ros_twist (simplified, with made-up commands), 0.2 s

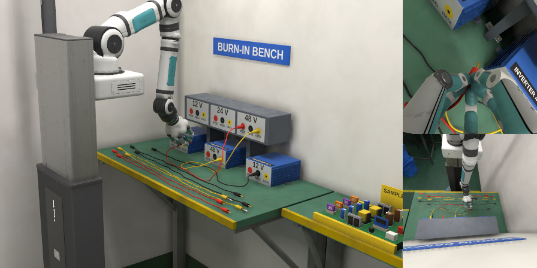R 519 118 106, 63 23 -74, 10 -97 -21, 7, tips 0 -11 146, 10 -3 146, 6 8 145, -6 12 146, -11 -6 146. Base. Camera -895 -1759 752, 60 76 -25, 78 -62 1

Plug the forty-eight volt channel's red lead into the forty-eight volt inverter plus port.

twist: {linear: {x: 0.046, y: -0.112, z: -0.024}, angular: {x: -0.02, y: -0.03, z: -0.69}}
gripper: {position: 0.000}
thumb: {thumb_x: 0.000, thumb_y: 0.000, thumb_z: 0.000}
index: {index_x: 0.000, index_y: 0.000, index_z: 0.000}
middle: {middle_x: 0.000, middle_y: 0.000, middle_z: 0.000}
ring: {ring_x: 0.000, ring_y: 0.000, ring_z: 0.000}
little: {little_x: 0.000, little_y: 0.000, little_z: 0.000}
cmd_vel: {linear: {x: 0.000, y: 0.000}, angular: {z: 0.00}}
